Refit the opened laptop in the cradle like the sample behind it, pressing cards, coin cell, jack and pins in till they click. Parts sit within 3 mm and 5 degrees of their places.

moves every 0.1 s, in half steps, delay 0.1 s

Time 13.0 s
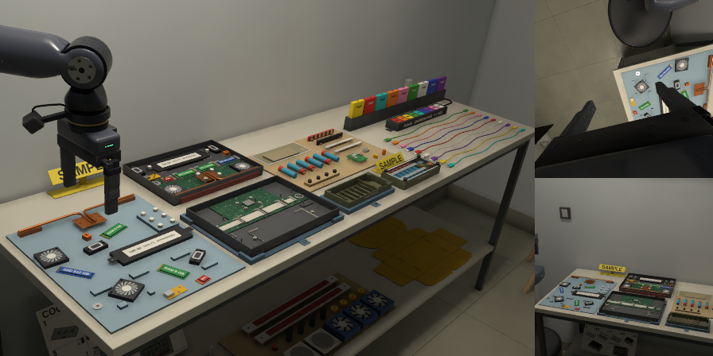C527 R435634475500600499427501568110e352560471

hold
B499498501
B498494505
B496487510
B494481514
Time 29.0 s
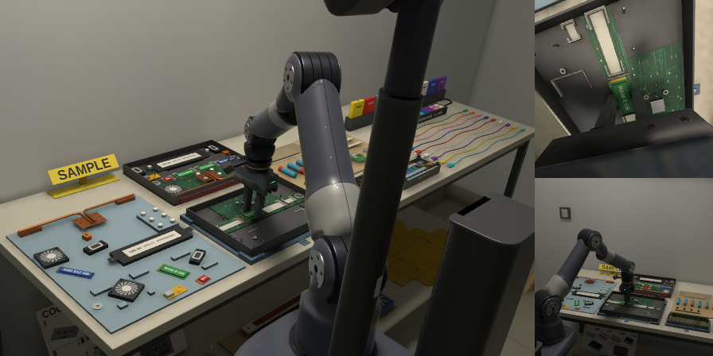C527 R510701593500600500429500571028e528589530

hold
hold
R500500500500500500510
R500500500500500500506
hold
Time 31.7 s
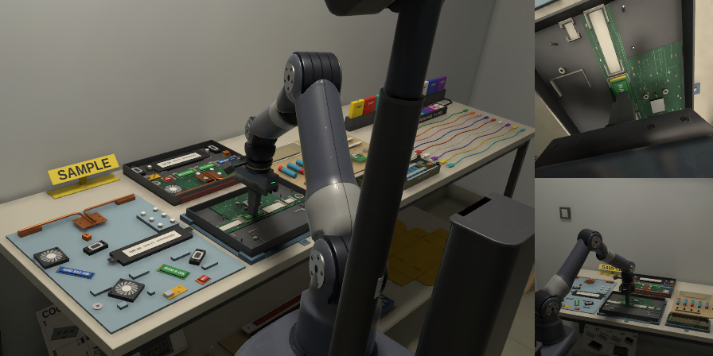C527 R511701593500600501429499571000e528589530

R502536498
R502538498
hold
hold
R502524498
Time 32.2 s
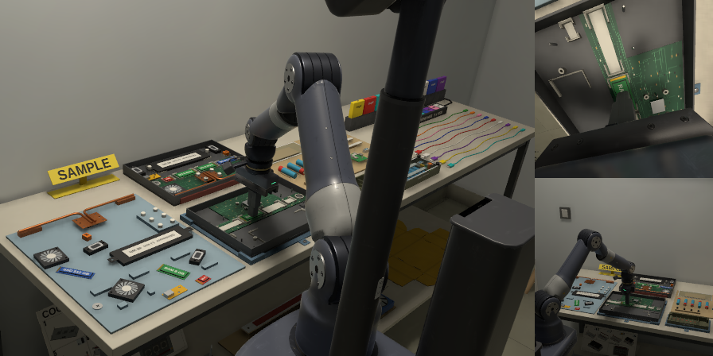C527 R511701593500600501429499571000e528589530

R502510498
R502484498
R500456496
R491434487502506500500
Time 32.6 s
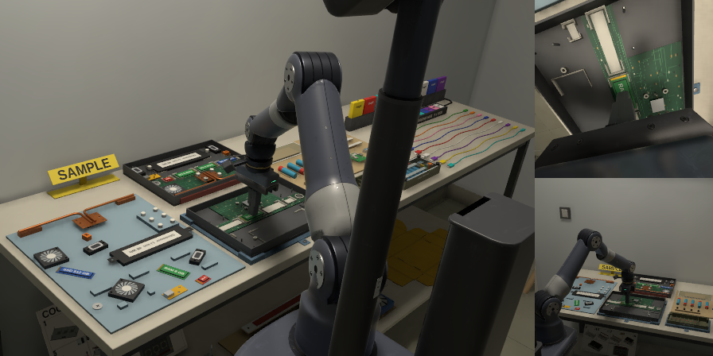C527 R511697593500600500429500571000e529587528

R480434469502514500510
R459454439500528500507
R441476412498542500516
R432490395498552500500
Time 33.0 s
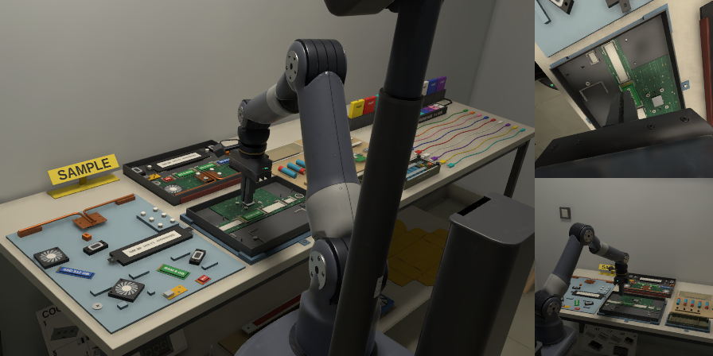C527 R500687578500600501449500586011e526578517

R425496387500562500522
R425498385500566500500
R425500385500566500516
R425500387500564502500
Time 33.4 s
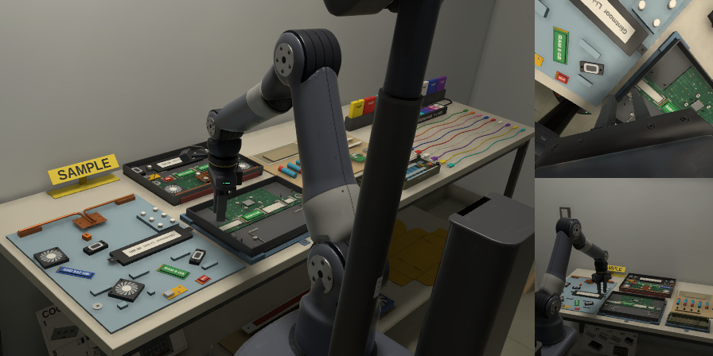C527 R485687556501600501490499599037e520572503

R425500387498562502504
R434506399498556502500
R441514412500546500500
R459526441500530500500
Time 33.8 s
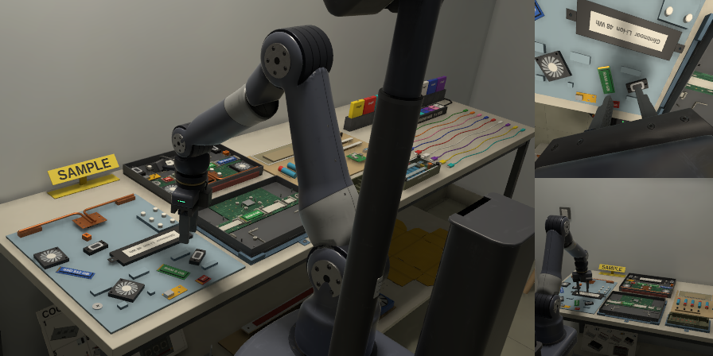C527 R469689532501600501533498594041e515570494

R479538467498516500500
R493540488498508502500
R498532498
R502524500
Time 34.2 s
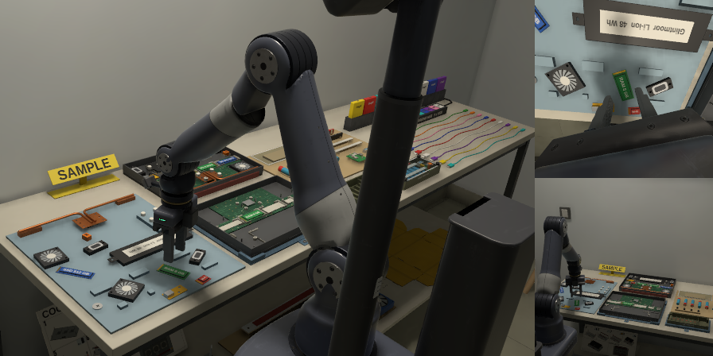C527 R467696530500600501538499593041e509573495

R502516500
R502510500
hold
hold
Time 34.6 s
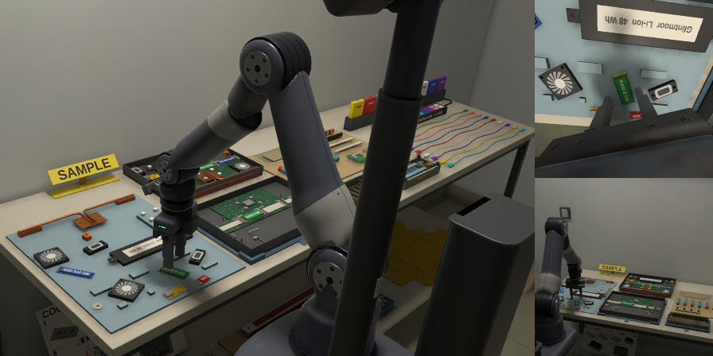C527 R467699530500600500538500593041e508574496

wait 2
R500506500
R500512500
R500520500
R502526500
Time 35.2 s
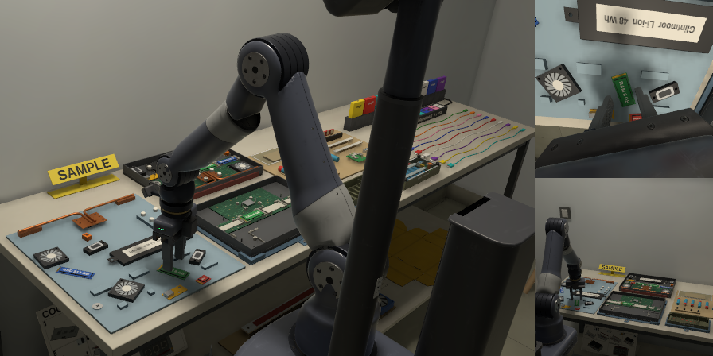C527 R467702530500600500538500593041e506575498

R502526500
R502520500
R502512500
R502506500
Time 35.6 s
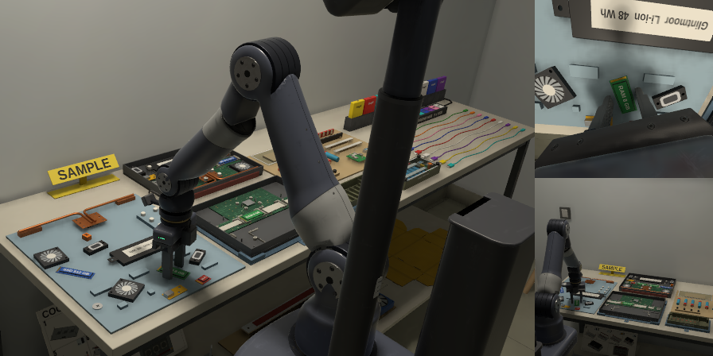C527 R467706530500600500538500593041e504578499

R502504500500500498500
R502504500500500498479
hold
hold
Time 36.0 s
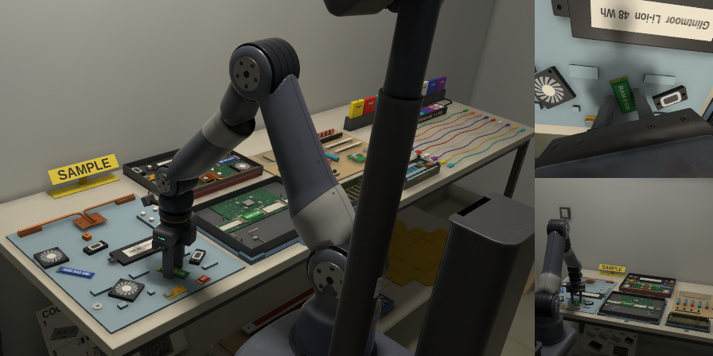C527 R467706530501600500538500593029e504578499

hold
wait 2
R502494500
R502480500
R502458500
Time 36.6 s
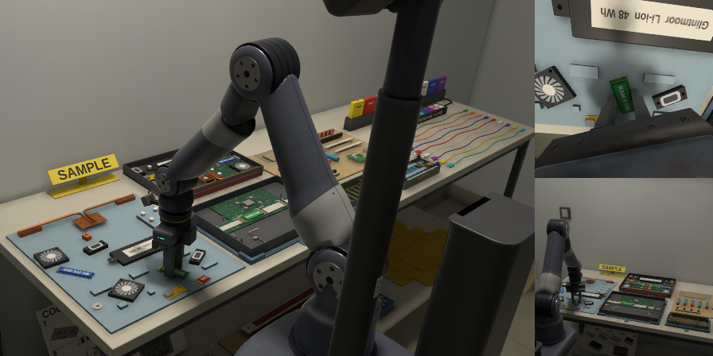C527 R467703530501600500538499593028e505577499

R502442502
R507434510
R516436521500496500500
R536450545500486500500
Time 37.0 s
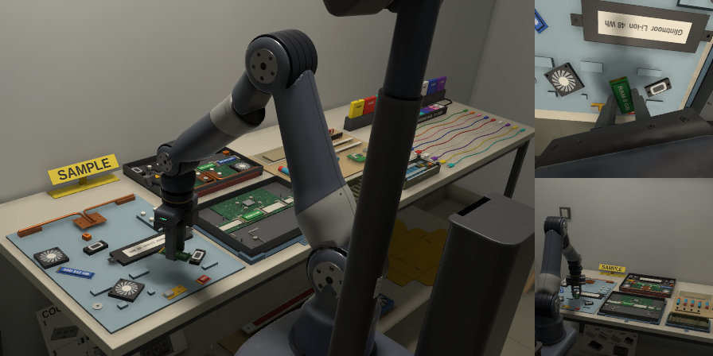C527 R468691532501600501537499593028e512571494

R553466570500476500500
R567482589498464500500
R574494601500456500500
R578500604502452500500
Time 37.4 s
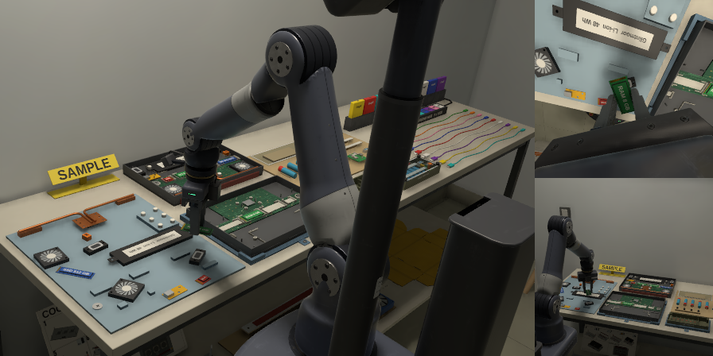C527 R482686550500600500512500599028e520571501

R580500606502448500500
R578500604500446500500
R578500604500446498500
R578500604502446498500
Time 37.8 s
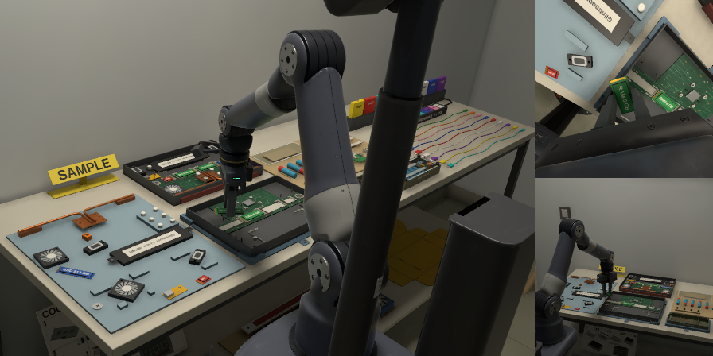C527 R502686576501600500468501595028e526575513

R578500604502448500500
R576500603502450500500
R576502603502454500500
R567512589502464500500
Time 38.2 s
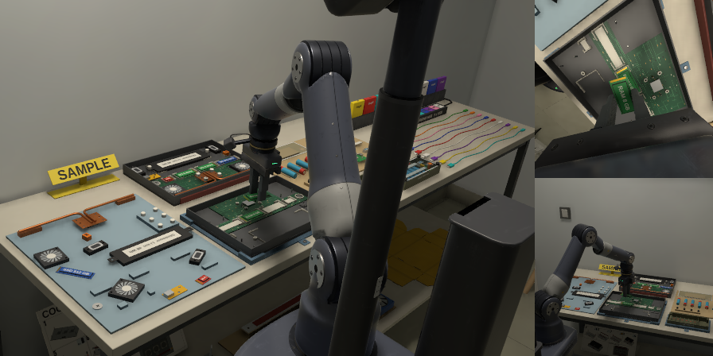C527 R516686596501600500439500580028e532583526

R553522570502474500500
R531532544502484500500
R516536521500492500500
R506534506
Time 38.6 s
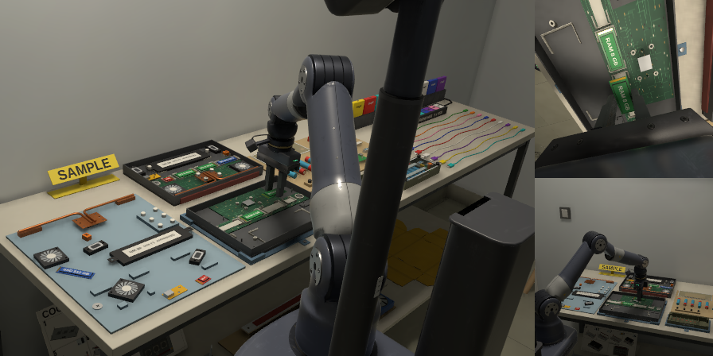C527 R525694607500600500429500570028e535592534

R502530500
R500522498
R500514498
R500506498
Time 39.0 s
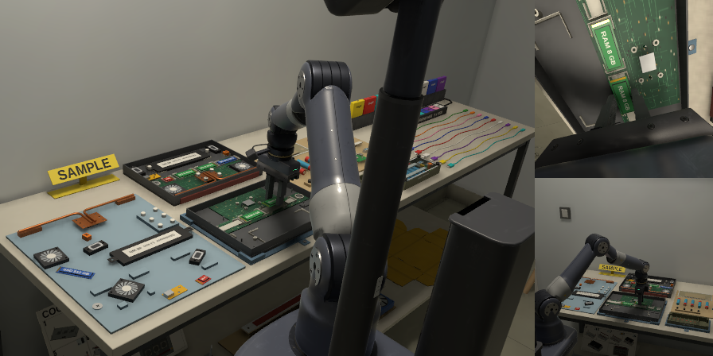C527 R525698607500600500429500570028e535594536

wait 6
R500500498
hold
hold
R500498498
hold
hold
R502502498
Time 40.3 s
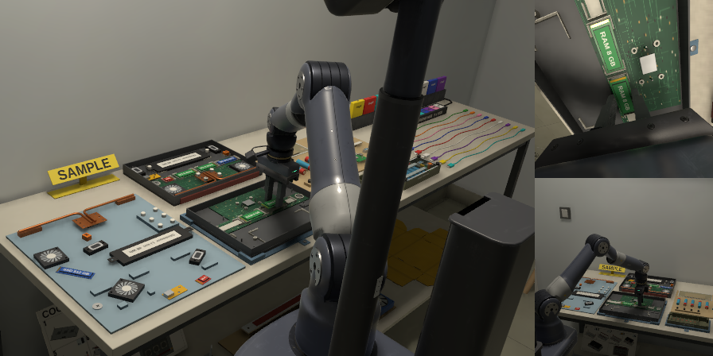C527 R525699607500600500429500570028e535594537

R502504498
R502506498
R500506498
R500508498
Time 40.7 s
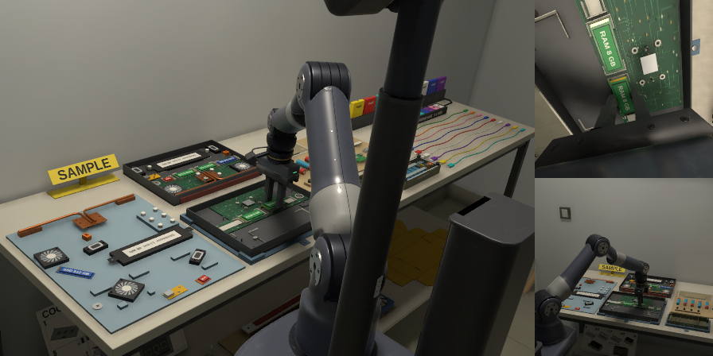C527 R525700607500600500429500570028e535595537

R500506498
hold
hold
R502498498502500500510
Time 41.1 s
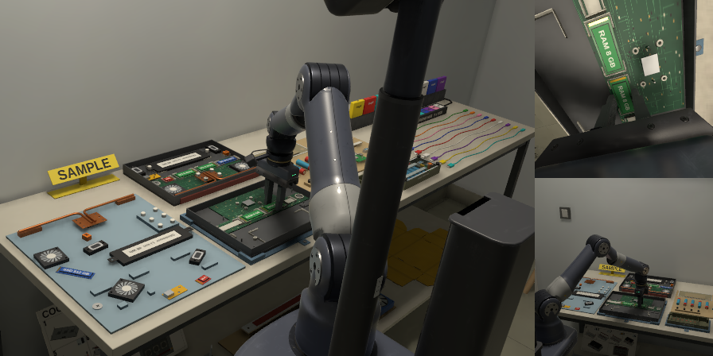C527 R525701607500600500429500570028e535595537

R502498498502500500506
R500498500500500500500
R500500500
hold
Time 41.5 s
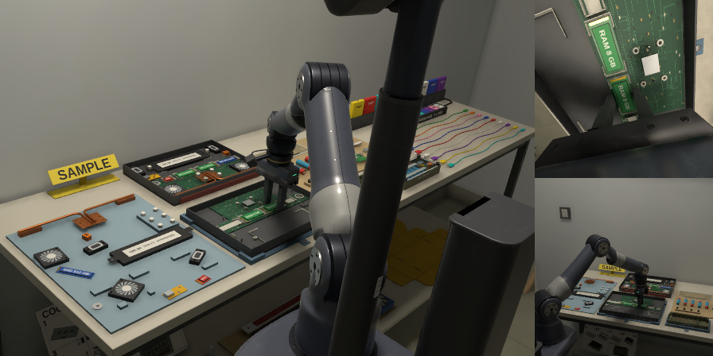C527 R525701607501600501429500570034e535595537

hold
hold
R500492498
R500486498
R502488500
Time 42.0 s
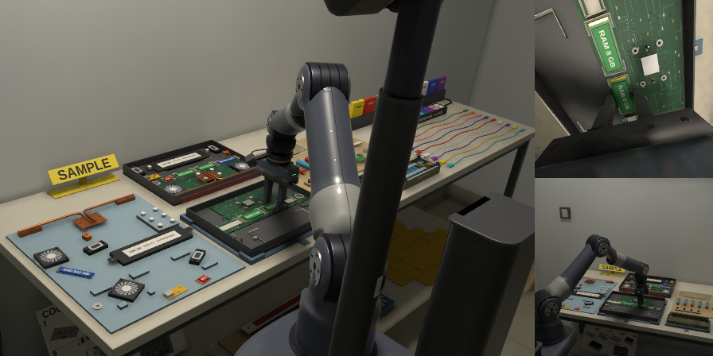C527 R525700607501600501429500570034e535595537

hold
hold
R500498498500500500465
hold
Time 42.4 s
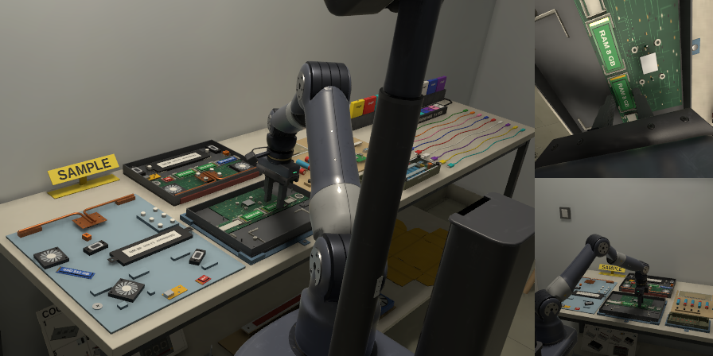C527 R525700607501600501429500570030e535594537

hold
hold
hold
hold
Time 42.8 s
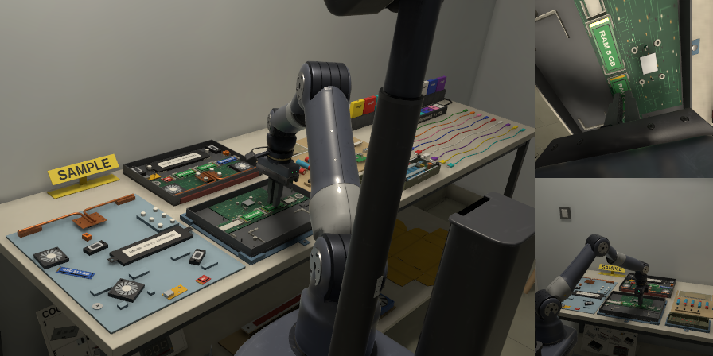C527 R525699607501600501429500570000e535594537

R502500498
R502502498
R502506498
R500512498
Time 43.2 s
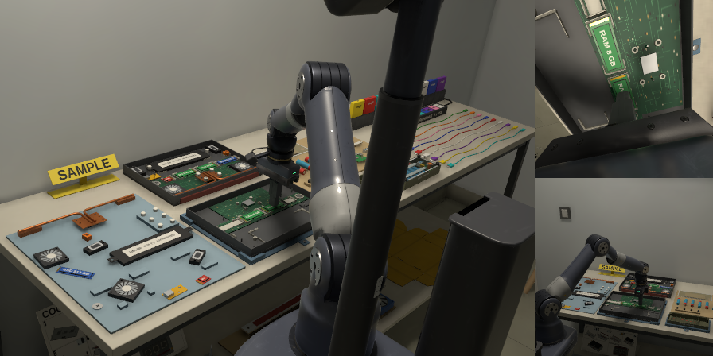C527 R525700607501600501429500570000e535595537

R500518500
R500522500
R500528498
R500534498
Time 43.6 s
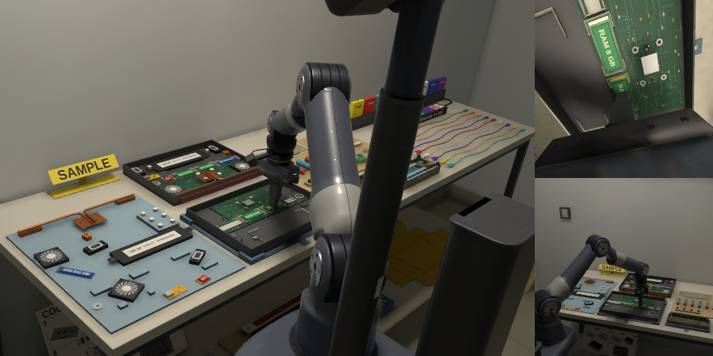C527 R525701607500600501429499570000e535595537

R500538498
R500538498
R500538498
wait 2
R500526498
R500512498
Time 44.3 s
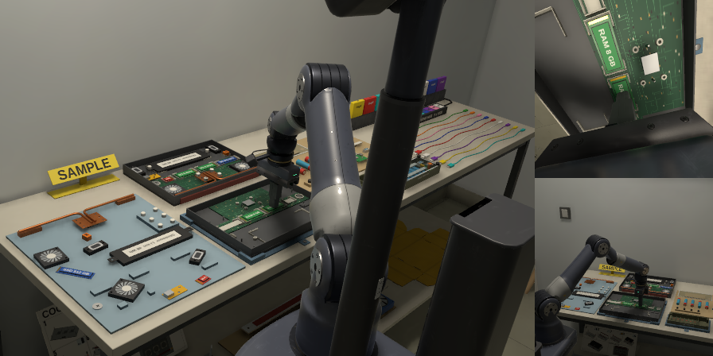C527 R525701607500600501429499570000e535595537

R500486498
R498456498
R487432491500496500500
R474430478500488500510
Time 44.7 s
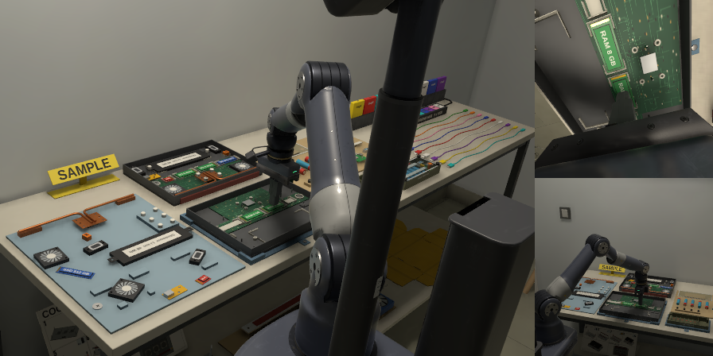C527 R524695607501600501429500570000e535591534

R444452454500474500507
R417474434500460500516
R402490421500448500500
R395496416500438500520
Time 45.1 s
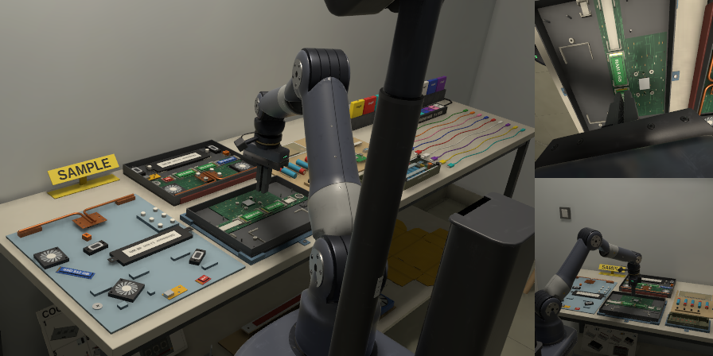C527 R510686596501600501414500551013e528583524

R393498414500436500500
R391500412500436502509
R395500414500436502500
R393500414498434500500
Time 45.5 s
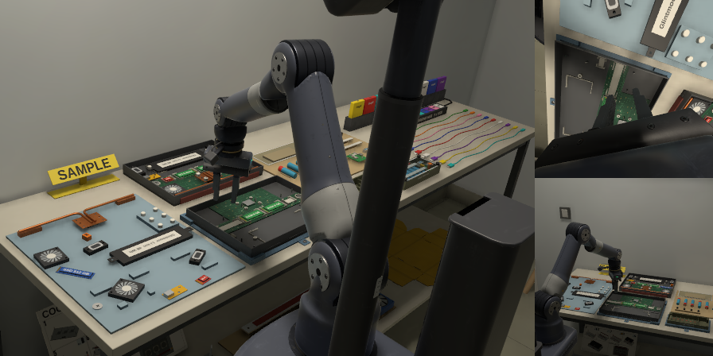C527 R483686575500600502400500499034e518579514

R393498414498436500500
R393500412498436502500
R395500414500436502500
R391500414500434500500
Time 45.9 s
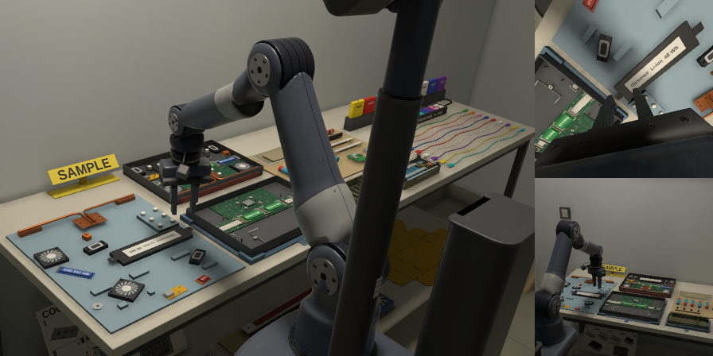C527 R459686556500600501413500451034e507579506

R393500416498436500500
R393498416498436502500
R393500416498436502500
R393500416498438502500
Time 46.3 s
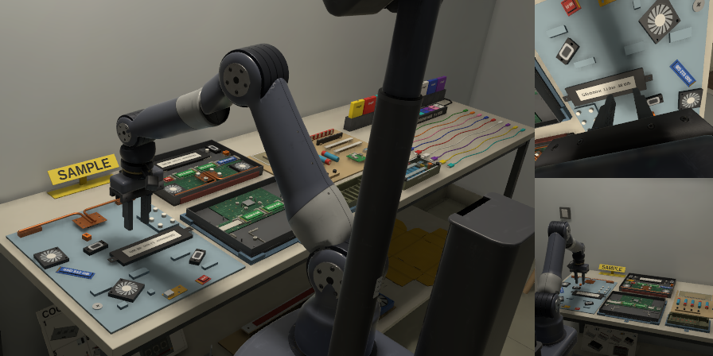C527 R438686540500600500441500419034e495583499

R404504421500446500500
R415510430500454500500
R440526452498468502500
R470538474498484502500
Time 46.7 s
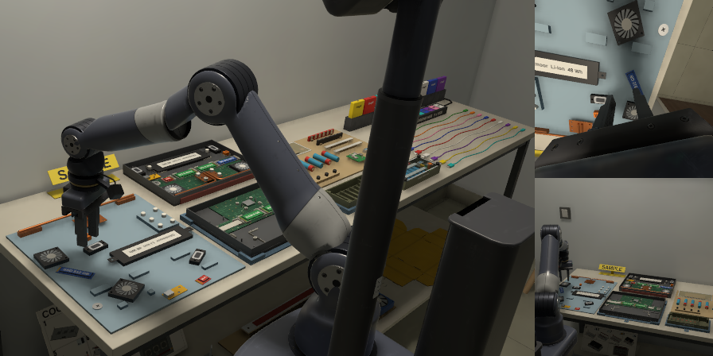C527 R417688524500600500477500403034e484591493

R489538491500494502500
R500532498
R504524500
R502516500
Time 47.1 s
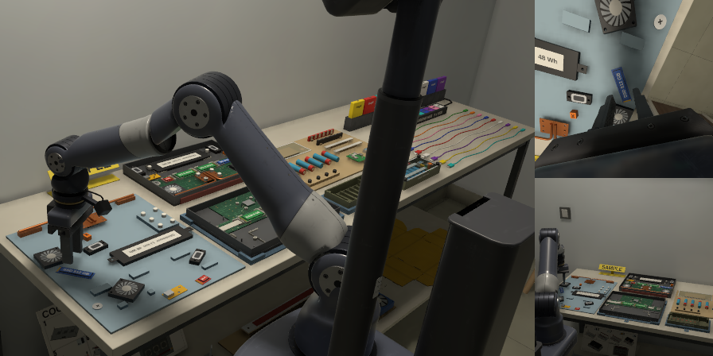C527 R414697522500600500481500402034e481594493

R502508502
hold
R504500500
hold
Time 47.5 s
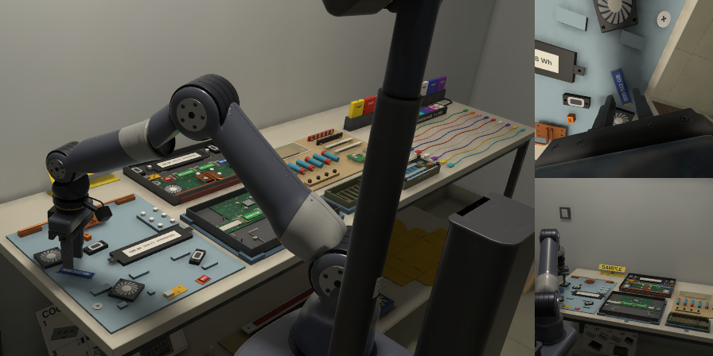C527 R414699522499600500481500402034e480595494

R502498500
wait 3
R504498502
hold
R504498502
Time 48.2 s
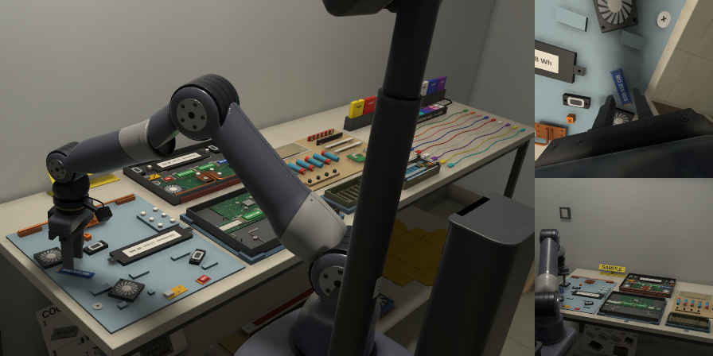C527 R415699522499600500481500402034e480595494

hold
hold
hold
R504504500
R504510502500502500500
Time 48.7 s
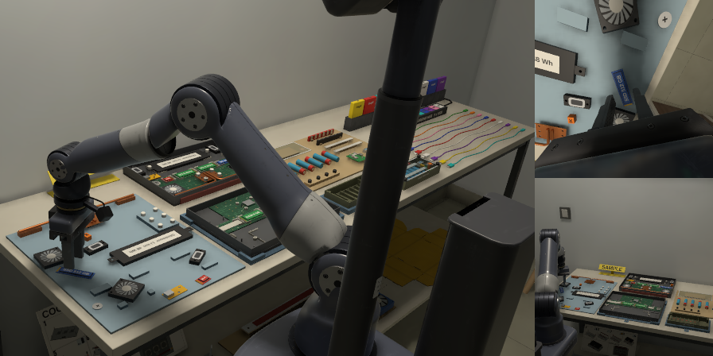C527 R415699522500600500481500402034e480595494

R504518502
R504524500
R504524500
R502518500
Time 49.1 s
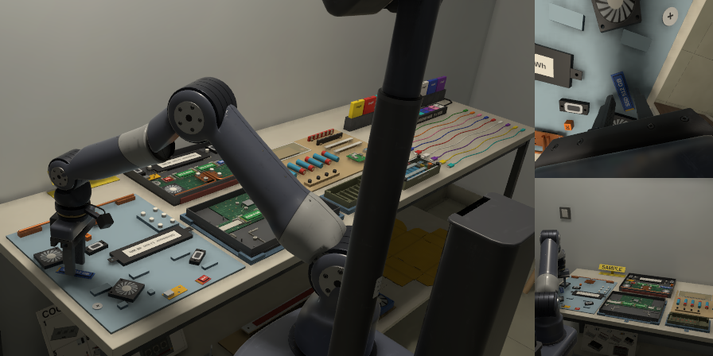C527 R415704522500600500480500402034e479597495

R502512500
R502504500
hold
R502500500500500500479
hold
